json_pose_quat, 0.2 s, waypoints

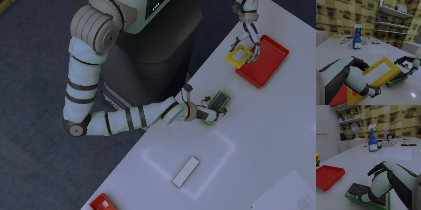R 395 -83 85, -2 77 -63, 100 2 0, 37, tips 12 5 104, 12 74 105, 5 36 62. L 353 98 129, 1 -79 -62, -100 -1 0, 53, tips 12 -7 104, 18 -73 105, 3 -73 105. Base. Camera 460 -493 1243, -18 23 -96, 77 64 1
{"right": {"position": [0.395, -0.083, 0.085], "rotation": [0.306, -0.633, -0.644, -0.300], "gripper": 0.037, "thumb": [0.012, 0.005, 0.104], "index": [0.012, 0.074, 0.105], "middle": [0.005, 0.036, 0.062]}, "left": {"position": [0.353, 0.098, 0.129], "rotation": [0.307, 0.638, -0.634, 0.311], "gripper": 0.053, "thumb": [0.012, -0.007, 0.104], "index": [0.018, -0.073, 0.105], "middle": [0.003, -0.073, 0.105]}, "base": [0.000, 0.000, 0.000]}

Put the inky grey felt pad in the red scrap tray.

{"right": {"position": [0.395, -0.083, 0.081], "gripper": 0.033, "thumb": [0.012, 0.010, 0.104], "index": [0.012, 0.068, 0.105], "middle": [0.005, 0.036, 0.061]}, "left": {"position": [0.353, 0.097, 0.129], "gripper": 0.038, "thumb": [0.013, -0.020, 0.103], "index": [0.018, -0.065, 0.105], "middle": [0.003, -0.067, 0.104]}, "base": [0.001, 0.000, 0.001]}
